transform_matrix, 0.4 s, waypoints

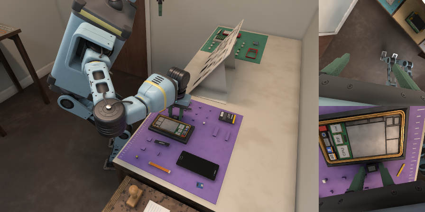R 409 -355 14, 0 -1 -100, -93 36 0, 36. L 345 429 209, 0 0 -100, 0 -100 0, 110. Base. Camera 332 -1022 689, 0 74 -68, 100 0 0
right matrix: -0.356 -0.934 0.003 0.409 -0.934 0.356 -0.005 -0.355 0.004 -0.005 -1.000 0.014; gripper: 0.036
left matrix: 1.000 0.001 0.001 0.345 0.001 -1.000 0.000 0.429 0.001 0.000 -1.000 0.209; gripper: 0.110
base: 0.000 0.000 0.000

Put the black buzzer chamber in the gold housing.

right matrix: -0.357 -0.934 0.003 0.409 -0.934 0.356 -0.005 -0.355 0.003 -0.005 -1.000 0.013; gripper: 0.023
left matrix: 1.000 0.001 0.000 0.345 0.001 -1.000 0.000 0.429 0.000 0.000 -1.000 0.208
